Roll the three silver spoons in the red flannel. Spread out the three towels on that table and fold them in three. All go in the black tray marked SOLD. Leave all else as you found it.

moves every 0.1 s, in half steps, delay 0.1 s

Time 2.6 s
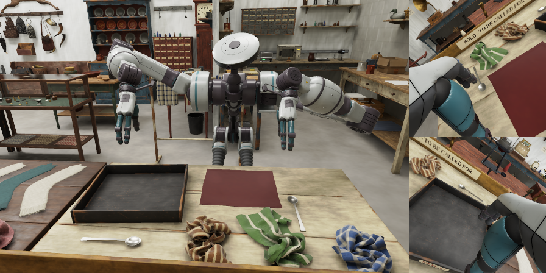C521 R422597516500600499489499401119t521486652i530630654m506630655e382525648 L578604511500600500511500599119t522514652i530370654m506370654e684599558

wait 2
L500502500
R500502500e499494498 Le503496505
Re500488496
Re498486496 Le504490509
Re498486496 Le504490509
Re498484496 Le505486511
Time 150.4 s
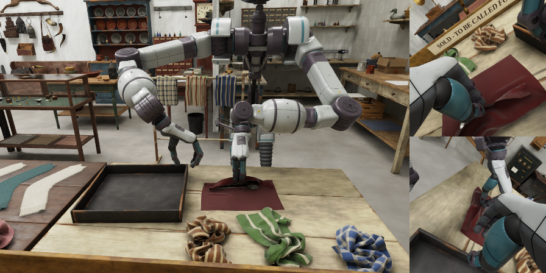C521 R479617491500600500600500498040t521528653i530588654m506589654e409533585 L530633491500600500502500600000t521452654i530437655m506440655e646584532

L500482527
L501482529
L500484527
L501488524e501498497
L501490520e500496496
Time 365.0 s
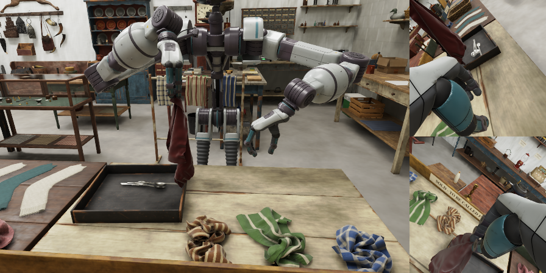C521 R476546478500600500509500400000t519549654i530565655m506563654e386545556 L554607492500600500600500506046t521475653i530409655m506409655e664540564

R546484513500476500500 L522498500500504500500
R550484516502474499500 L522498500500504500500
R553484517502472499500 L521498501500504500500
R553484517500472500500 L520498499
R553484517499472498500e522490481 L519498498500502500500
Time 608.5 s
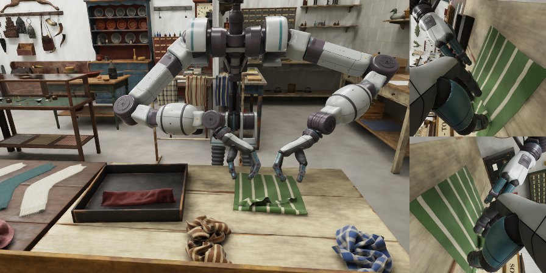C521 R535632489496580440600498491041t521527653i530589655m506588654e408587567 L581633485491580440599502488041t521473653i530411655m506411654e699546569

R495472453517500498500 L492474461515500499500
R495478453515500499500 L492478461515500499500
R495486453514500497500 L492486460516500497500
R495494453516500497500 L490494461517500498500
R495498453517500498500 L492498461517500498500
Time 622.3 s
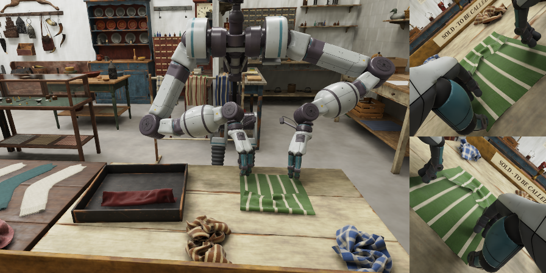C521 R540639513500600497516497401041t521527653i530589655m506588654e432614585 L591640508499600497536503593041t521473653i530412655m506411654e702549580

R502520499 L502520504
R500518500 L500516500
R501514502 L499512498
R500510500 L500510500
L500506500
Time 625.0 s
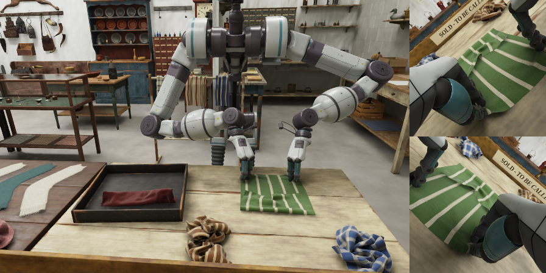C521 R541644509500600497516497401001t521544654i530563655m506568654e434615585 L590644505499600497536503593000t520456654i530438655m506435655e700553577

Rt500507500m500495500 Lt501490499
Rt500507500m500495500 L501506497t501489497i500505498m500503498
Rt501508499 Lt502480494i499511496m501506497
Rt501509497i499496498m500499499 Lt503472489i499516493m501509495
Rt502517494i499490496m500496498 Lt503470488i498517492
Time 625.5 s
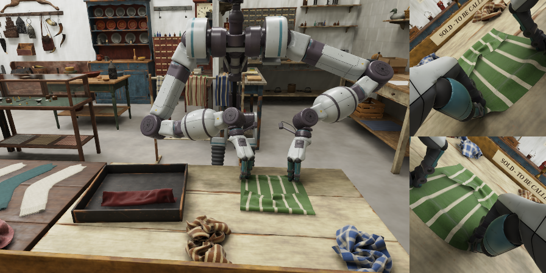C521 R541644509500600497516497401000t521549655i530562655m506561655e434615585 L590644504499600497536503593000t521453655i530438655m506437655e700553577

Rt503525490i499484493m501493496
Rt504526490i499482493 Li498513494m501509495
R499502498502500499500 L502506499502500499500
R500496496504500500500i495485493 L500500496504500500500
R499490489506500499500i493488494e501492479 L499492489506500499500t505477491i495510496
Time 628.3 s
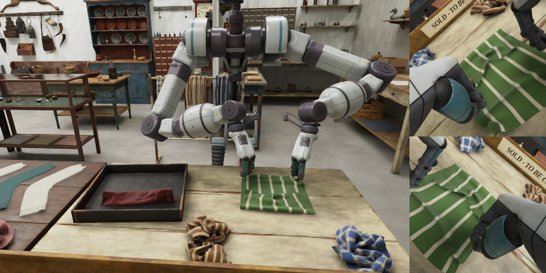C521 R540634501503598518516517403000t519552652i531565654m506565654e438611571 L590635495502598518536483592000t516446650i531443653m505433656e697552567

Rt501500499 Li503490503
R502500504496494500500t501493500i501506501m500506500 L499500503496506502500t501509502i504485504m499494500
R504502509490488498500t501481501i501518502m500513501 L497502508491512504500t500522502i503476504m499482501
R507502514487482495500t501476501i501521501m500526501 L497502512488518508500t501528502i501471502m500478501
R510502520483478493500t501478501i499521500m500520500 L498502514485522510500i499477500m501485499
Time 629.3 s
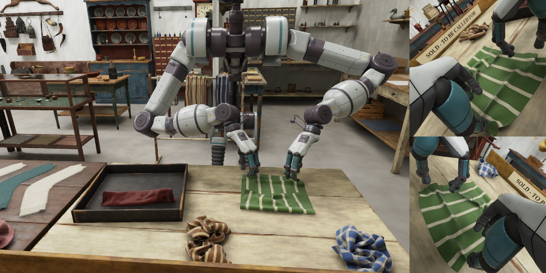C521 R543635506507600496544493410047t521524653i530591655m506591654e427609579 L588636499492600497562507578048t519476653i532408655m505409655e702545576

R507506519481478494500 L499504512485524510500t501499501
R507504514486480494500 L499504512486520509500
R506506513488482494500 L500506509488516508500
R503508510491488495500 L500506504491512504500t501499500i499501499
R503508505494492496500 L499506503495508503500
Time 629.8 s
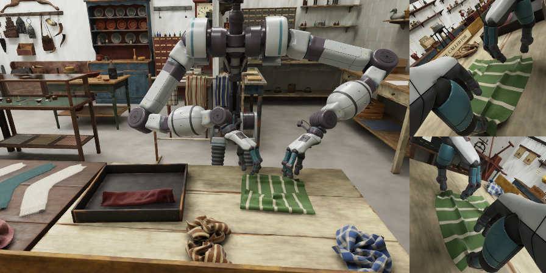C521 R545636510514598483559478422045t521525653i530591654m506591654e418606585 L588636502483598486574522563046t520475653i530409655m505409655e704540580

R501510502 L499510503
R500514500 L500516500
R500520500500500500500 L500522500
R500522500 L500524500
R500520500 L499522498498500501500
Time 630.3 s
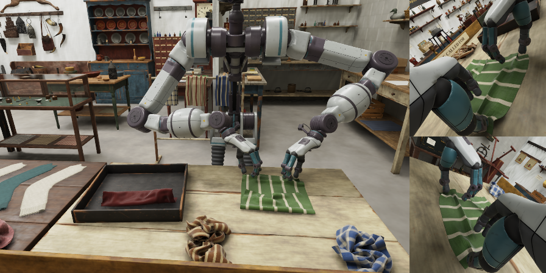C521 R546640510515597481561476425045t521525653i530591654m506591654e417606588 L588640502482597485575524561045t521475653i530410654m505409655e704542580

R500516500 L499514498
L500508500
hold
R500504500t500499500 L501504502502500499500t501501500
R498504501501500502500 L502504504
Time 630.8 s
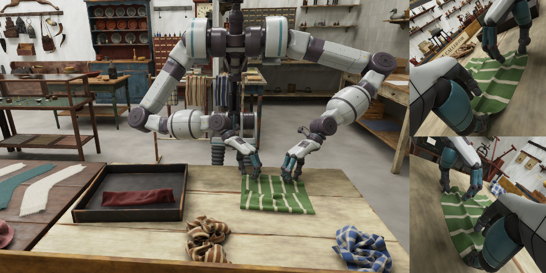C521 R546642510515597481561476424044t521526653i530591654m506591654e417606589 L588643502482597484575524561044t520473653i530410654m505409655e703544580

R497506504503500501500 L502504508502500499500
R496504506504500503500 L503504514503500496500t502503501
R495504509504500505500t500496501 L504504518505500496500t502504501
R495504509504500505500 L505504520505500496500t502505501
R495504509504500505500t500495501 L504504518505500496500
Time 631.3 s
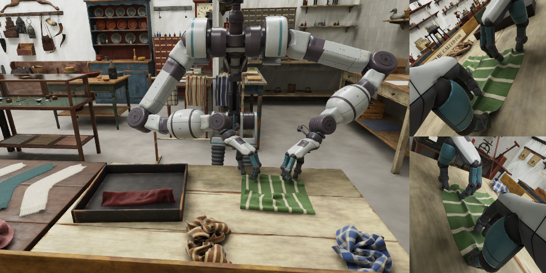C521 R545643512513598484562480424043t521528653i530591654m506591654e417606588 L588643505484598487576520561043t521472653i530410654m505409655e704543580

R495504509504500503500t500495501 L504504518505500496500t502505501
R496504506504500503500t500494501 L504504513503500496500t502506501
R495506504504500503500 L505504511501500497500
Lt501505501
R498504501t501494501
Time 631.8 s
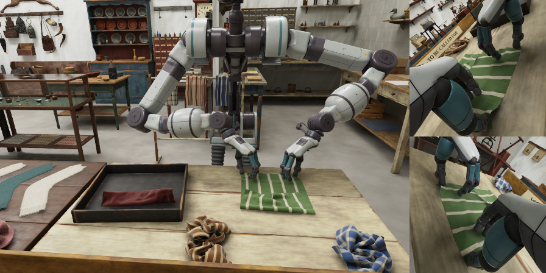C521 R544643514510599488562484423044t521527653i530591654m506591654e417605587 L590643509488599490577516562045t522474653i530410654m505409655e704541581

Lt500505501
Rt501493500
L502506499502500499500t500505500
R500506500504500503500 L502506499503500496500
R502506499505500506500t500495501 L499508498505498493500
R503508496508500507500 L499508498507498492500t500505500
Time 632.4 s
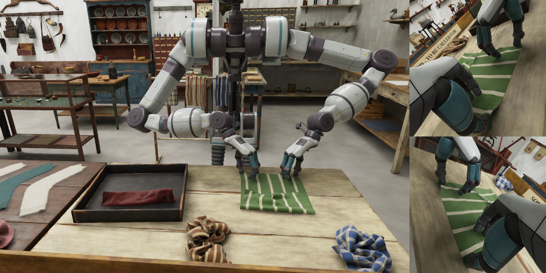C521 R544643514509599490562487423047t522524653i530591654m506591654e417605586 L589643509490599491577513562046t522475653i530410654m505409655e704541580

R503508496511500508500 L499508498509500491500
R501508497511500508500t500497500 L499508498507500492500
R499508498508500507500t500497500 L499508498505500493500
R500506500t500498500 L500506500505500496500t500503501
Lt500502500m500501499
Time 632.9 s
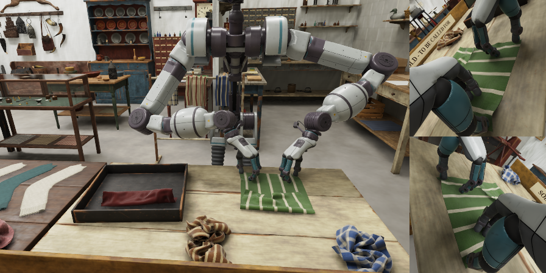C521 R544644513502600498563498422047t522524653i530591654m506591654e421605579 L589644509498600498578503563047t522476653i530410654m505409655e702544577

Rt499498501 L502504499500500500500t500496500i500502500m500502500
Lt500492499i500504499m500503499
Rt499500500i500499500m500499500 Lt500489498i500506499m500503499
Rt500504500i500496500m500495500 Lt501482496i500510498m500506498
R501504497t500506499 L499504498t502480496i500512498m501507499
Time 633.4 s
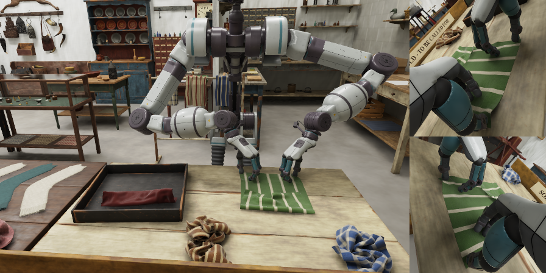C521 R544644514501600498563498422046t521524654i530591654m506591654e421605579 L589645509498600498578502563035t521469652i529414653m506412653e702544577

R503504496t500506500i500496500m500495500 L496502497t502484497i500511498m501507499
R502504495t500506500i500496500m500495500 Lt501489497i500509498m500507499
R502504495i500496500 L496500497t500493498i500507499m500507499
R504504494t500505500i500496500m500495500 L496500497t500494499i500506499m500506500
R505504496t500506499i500496500m500495500 L496500495m500505500
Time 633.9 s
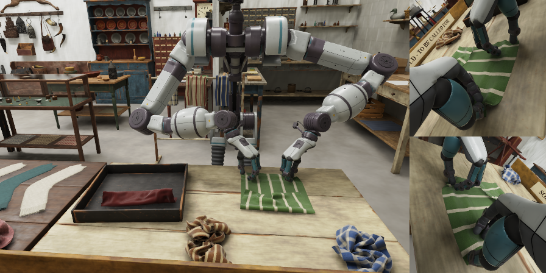C521 R544644513501600498563498422034t521529654i530584654m506583654e421605579 L588645508498600498578503563002t523448647i529429651m506423652e702545576

R505504496t500506499i500496500m500495500e500498496 L497502495t500495500i500505500m500504500
R504504494t500506500i500496500m500495500 L496502495t500494499i500505499m500505499
Ri500495500m500495500 L496500497i500506499
R503504496t500504500i500495500m500495500 L496500497t501493498i500507498m500504500
R503504496t500506500i500495500m500495500 L496500497t501492498i500508498m500503500
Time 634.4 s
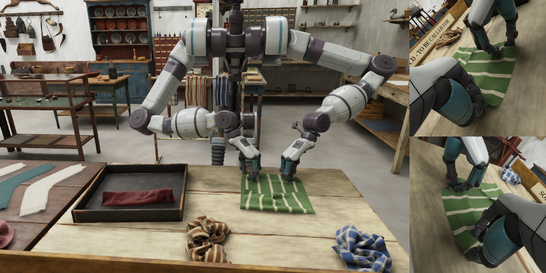C521 R545644512501600498563498422021t521535654i530578655m506575654e422605577 L587645507498600498578503563000t523446648i530431652m506430651e701546575

R505504496t500507499i500495500m500495500 L496500497i500509497m500503500
Ri500495500m500495500 L498500496t501491497m500503500
R503504496t500506500i500495500m500495500 L498502496t501490497i499510497m500503500
Ri500495500m500495500 L498502496m500503500
R501504497t500505500i500495500m500495500 L497500499t501490496i499511496
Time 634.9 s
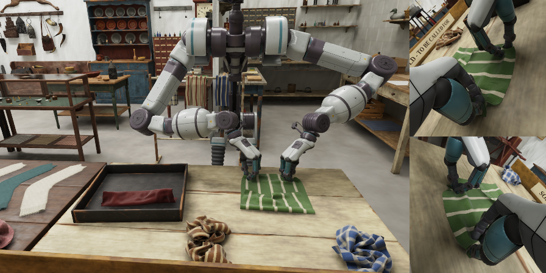C521 R546644511502600498563498422008t521541653i530570655m506568655e423605576 L587645507498600498578503563000t522445649i530432653m506434652e701547575

Rt500507500i500494500m500495500 Lt502489496i500512496m500503500
Rt500507500i500494500m500495500 Lm500503499
R502504499t500507499i500494499 Lt502488496
Rt500508499 Li499513495m500502499
Rt500509499 Lt502487495m500502499
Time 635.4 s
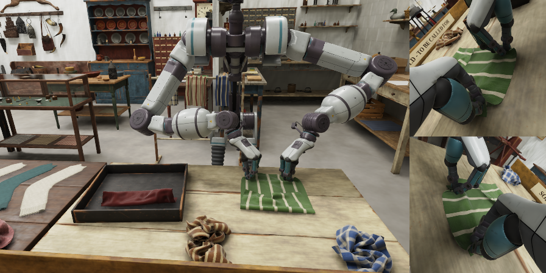C521 R546644511502600498563498422000t521546654i530563655m506561655e423605576 L586645507498600498578503563000t522445650i531432654m506436652e701547575

Rt501509498i499495499m500498499
Rt502518494i499489496m501495497
Rt503526490i498483493m501492496
Rt503527489i499483493m501491495
hold
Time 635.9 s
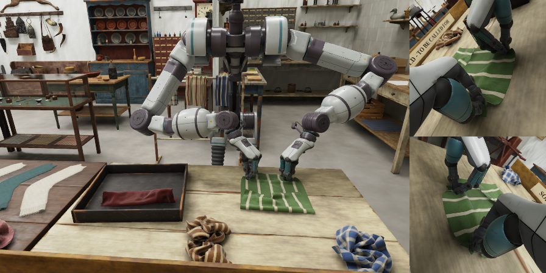C521 R546644511502600498563498422000t520549654i528560654m506561655e423605576 L586645507498600498578503563000t522445650i530432654m506437651e701547575

hold
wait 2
R500498496502500499500 L499494494502500499500
R500490491504500500500 L500488491504500500500m500502500e498490487
R498482487504500500500 L498482487504500500500
R497478486506500499500 L500478487506500499500i499514495
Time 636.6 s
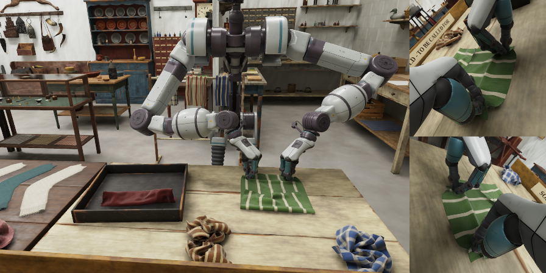C521 R546643510502600500563499422000t519549654i526561654m506561655e423605575 L586643506498600500578502563000t522444650i530432654m506437651e701546573

R500476487506500499500 L499476485508500498500
R501476484508500498500 L498476483508500498500t499506503i500500501m500499503
R498476479511500499500 L498478479509500500500t499504503i500503501m500501503
R497476470513500500500 L498478472511500499500i500504500
R498476463515500499500 L498476463515500499500t501498499i499505498m500500499
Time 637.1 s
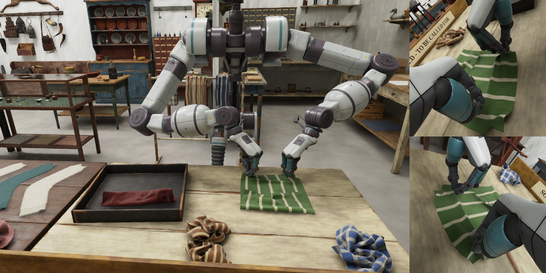C521 R546637506503600506563503422000t519549654i526561654m505561655e424602569 L586637502499600506578497563000t521448652i530432655m506437654e700544570

R497478462514500497500 L499476461517500498500t501494498i499506497m500500498
R499486474510500497500 L499486474t501488496i499509497m500501498
Lt501487496i500510497m500502499
Lt501495499i500506498m500501500
Lt501500500i500503499m500499500
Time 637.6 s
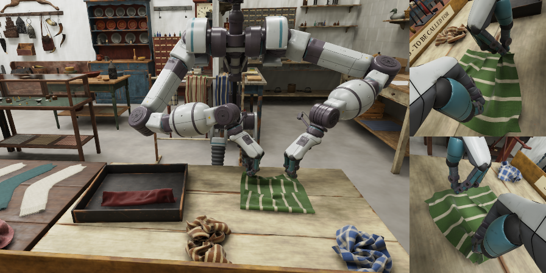C521 R545632499504599516563510423000t519549654i526561654m505561655e426599562 L586633495500599516578490562000t521447652i530434655m506437654e697546564

R500500500 L500500500i500502499
hold
Lt500498499
hold
hold
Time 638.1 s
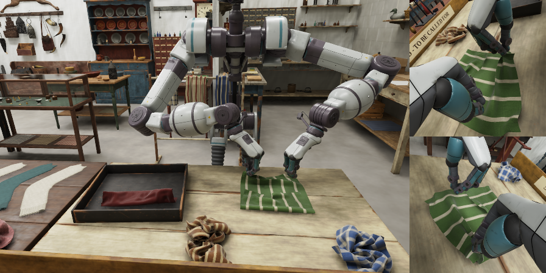C521 R545632499504599516563510423000t519549654i526561654m505561655e426599562 L586633495500599516578490562000t521449653i531434655m506436654e697546564

L497502508498508501500t500499499
L496502515495516503500t500506500i500494500m500493501
L495504522490520503500t500519501i500485502m500483502
L493504526488522503500t501524501i501476500m500479500
L492504529488526503500t500521501i500479500
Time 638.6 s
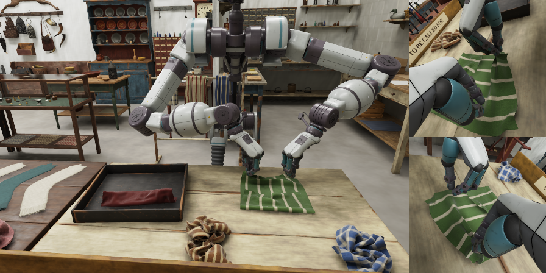C521 R545632499504599516563510423000t519549654i526561654m505561655e426599562 L585633497500599512584494555005t521454653i531429655m506430654e698545565

L492504529488528503500t500512500m500487500
L493506528488528503500
L495506527491526504500t500501500i499500500
L495506522495522503500
L495508518496518502500
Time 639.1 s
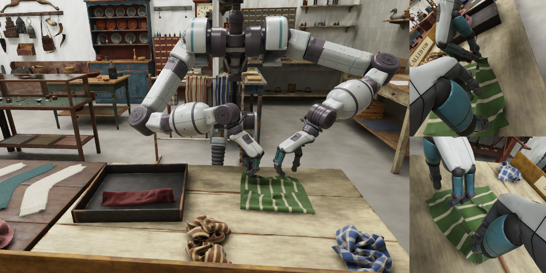C521 R545632499504599516563510423000t519549654i526561654m505561655e426599562 L583634504499600501594501534045t521475653i531408655m506410655e700543568

L495508513498516501500
L496510511500514500500
L496512511500512500500
L498516510500510500500
L499516507502508499500
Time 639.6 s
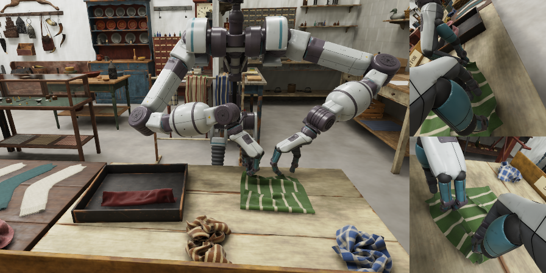C521 R545632499504599516563510423000t519549654i526561654m505561655e426599562 L582637508497600499598503518045t521475653i530410655m506409655e699545568

L500516504
L498516501500502500500
L500518500
L500520500
L500520500
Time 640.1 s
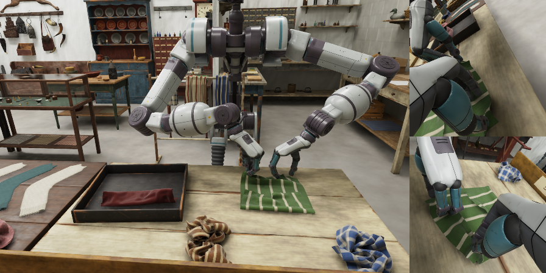C521 R545632499504599516563510423000t519549654i526561654m505561655e426599562 L582641509497600499599503514045t521475653i530410655m506409655e698547567

L500514500
L500510500
hold
hold
Lt501500500
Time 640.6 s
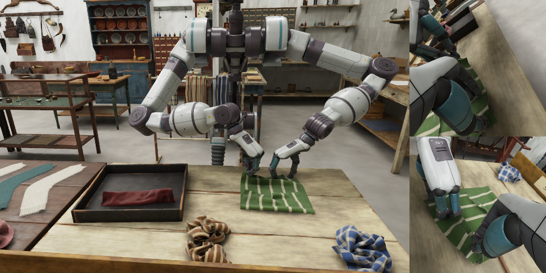C521 R545632499504599516563510423000t519549654i526561654m505561655e426599562 L582644510498600499599502514045t521475653i530410655m506409655e697548566

L502504499501500502500
hold
Li500500499
Lt501500500
R500500500 L500504500t501497500i500505500m500504500
R501502502 L497504499t500495500i500504500m500506500
R502504504 L496504500i500504500
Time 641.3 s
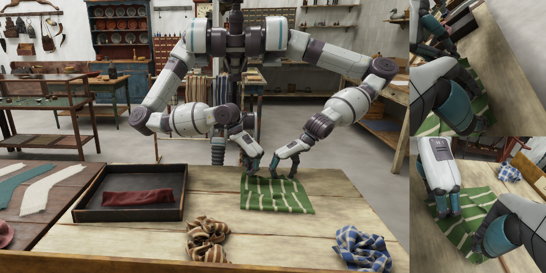C521 R545632499504599516563510423000t519549654i526561654m505561655e426599562 L582644509498600500599502514044t521474653i530410654m506410655e697548566

R502504504 L493504499t500495500i500505500m500506500
R502504504 L493504499t501495500m500506500
R502506504 L490504498t501495500i500504500m500506500
R502506504 L490504498t501495500i500505500m500506500
R502504504 L491504500t501495500i500505500m500506500
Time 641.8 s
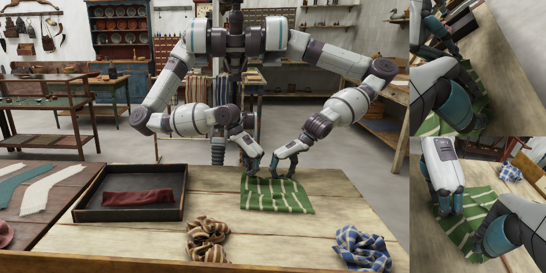C521 R546633501504599516563510423000t519549654i526561654m505561655e426600563 L580644509498600500599502514031t521470653i530418655m506420655e697549566

R502504504 L491504500t500494500i500505500m500506500
L491506500t500494500i500505500m500506500
L490506498t500494500i500505500m500506500
L492506497t501493500i500505500m500506500
L493506499t501493500i500505500m500506500
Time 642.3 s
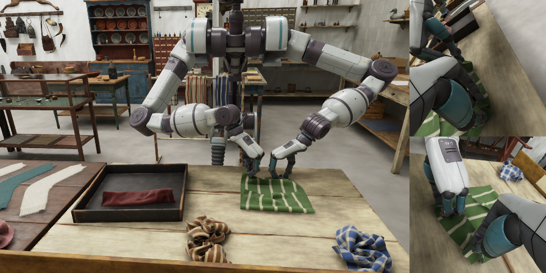C521 R546634501504599516563510423000t519549654i526561654m505561655e426600563 L578644509498600500599502514017t521464654i530425655m506429655e696551564

L496506500t501493500i500505500m500506500
L496506500t500492499i500506500m500506499
Lt500492499i500506500m500506499
L497506499t500492500i500506500
Lt501498500i500506499
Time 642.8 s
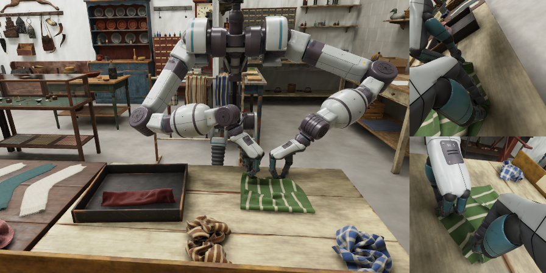C521 R546634501504599516563510423000t519549654i526561654m505561655e426600563 L577644509498600500599502514001t521457654i530433655m505437655e695551564

Lt501492498m501503499
Lt502482494i499512495m501506497
Lt503473490i499516493m501509495
Lt503471490i499517493m501510495
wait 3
R499498498 L500498500
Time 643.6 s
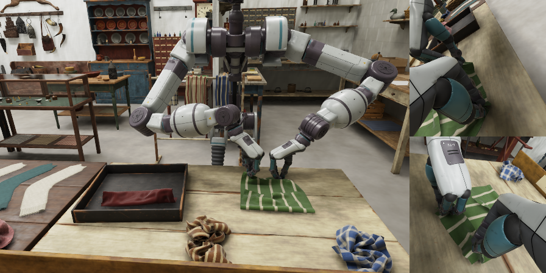C521 R546634501504599516563510423000t519549654i526561654m505561655e426600563 L577644509498600499599503514000t522455654i529437655m506438655e695551564

R500498496 L500488500
R499496494502500499500 L501478497
R499494494 L502474495e505482496
R497494493 L504474489502496499500
R497494493501500502500 L504474485506494499500
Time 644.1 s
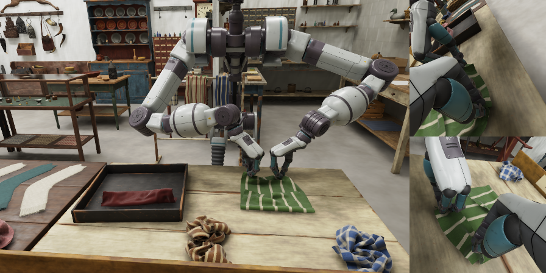C521 R546633500504598517563510423000t519549654i526561654m505561655e426600562 L577640508497600499599503514000t522454654i529436655m506441654e696549564

R498494492 L503474479511490499500
R498494492503500501500 L502474472513486498500
R498496492 L503476470514484497500
R498494492 L503478470514484497500
R498496496 L503480474513486496500
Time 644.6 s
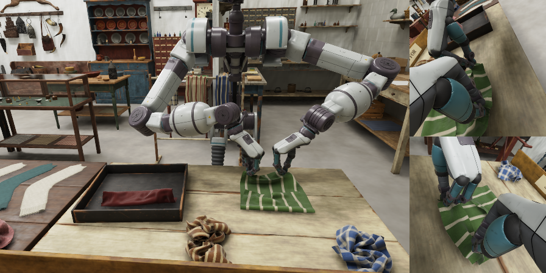C521 R545631498504598518563512423000t519549654i526561654m505561655e427599560 L578633502498600509597499524000t522454654i529436655m506441654e695548561

R499498498 L504484480510488497500
R499500498
L501498497502498499500
hold
hold
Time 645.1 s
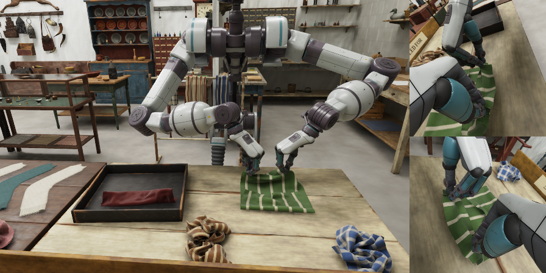C521 R545631497504598518563512423000t519549654i526561654m505561655e427598560 L578630498499599516595496532000t522454654i529436655m506441654e694548558

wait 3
L499502503
hold
L500502500
hold
hold
R499498494504500498500 L500496491502498499500
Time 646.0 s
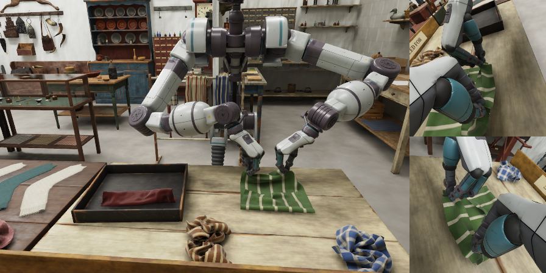C521 R545631497504598518563512423000t519549654i526561654m505561655e427598560 L578630498499599516595495532000t522454654i529436655m506441654e694548558

R498496487506500499500 L500492482506498499500
R498494481509500500500 L499490474510496497500
R498494479511500499500 L501492470510496497500
R499494474511500499500 L500490469510496497500
R499494476511500499500 L501488466513494498500
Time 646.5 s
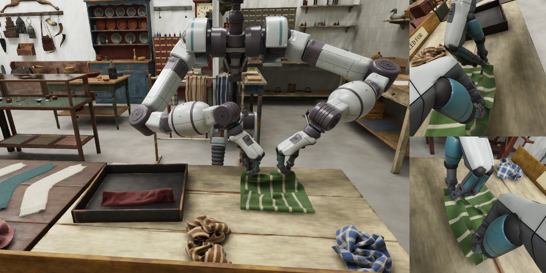C521 R545630494504597524563516424000t519549654i526561654m505561655e428597557 L578628494500598522594492534000t522454654i529436655m506441654e692549554

R498494477511500499500 L500488464513494498500
R497494475511502499500 L499490465512494497500
R497496475511502499500 L500494469512496497500
R498498477511500499500 L499498471512496497500i499518493
R498500477510500497500 L499500471512496497500e480502472
